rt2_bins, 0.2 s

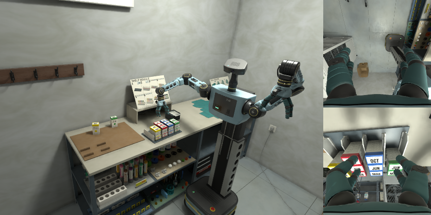R 304 -490 161, 1 31 -95, -100 1 0, 81, tips 19 -49 131, 19 49 131, -19 49 131, -19 -49 131. L 336 438 582, 0 0 -100, 0 -100 0, 112, tips 19 66 131, 19 -66 131, -19 -66 131, -19 66 131. Base. Camera 1377 791 969, -58 -71 -40, -79 61 6

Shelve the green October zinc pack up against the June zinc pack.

0 129 128 128 128 128 128 69 128 128 128 128 128 128 128 128 128 128 128 128 129 128 128 128 128 128 0 128 128 128 128 128 128 128 128 128 128 128 128 150 128 128
